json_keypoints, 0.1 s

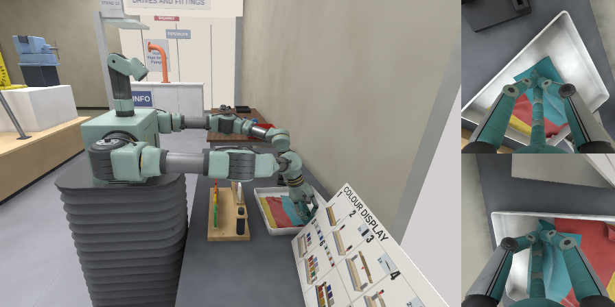R 722 -115 57, 41 -17 -90, -76 48 -44, 0, tips 0 -6 148, 9 6 149, -7 1 149. L 714 98 86, 30 -1 -95, 94 -16 30, 1, tips 0 7 148, 6 -5 149, -8 -5 149. Base. Camera 331 -830 617, 9 93 -37, 100 -9 1
{"right": {"points": [673.0, -94.5, 165.0, 729.4, -119.8, 61.6, 713.8, -110.1, 52.8], "thumb": [0.0, -6.4, 147.8], "index": [8.7, 6.2, 148.6], "middle": [-7.4, 1.2, 149.0]}, "left": {"points": [677.9, 99.9, 200.2, 724.2, 96.6, 89.1, 704.7, 99.9, 82.8], "thumb": [0.0, 7.5, 148.2], "index": [6.4, -5.2, 149.1], "middle": [-8.0, -4.8, 148.7]}, "base": [0.0, 0.0, 0.000]}

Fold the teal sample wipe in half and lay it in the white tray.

{"right": {"points": [667.5, -93.0, 162.7, 725.8, -121.9, 60.8, 701.9, -110.3, 48.1], "thumb": [0.0, 8.3, 139.8], "index": [-11.5, -6.8, 135.7], "middle": [14.4, -8.2, 135.2]}, "left": {"points": [670.5, 98.9, 190.7, 713.9, 95.9, 78.0, 687.8, 100.3, 71.2], "thumb": [0.0, -8.5, 139.6], "index": [-13.0, 7.1, 136.1], "middle": [10.0, 6.1, 136.8]}}
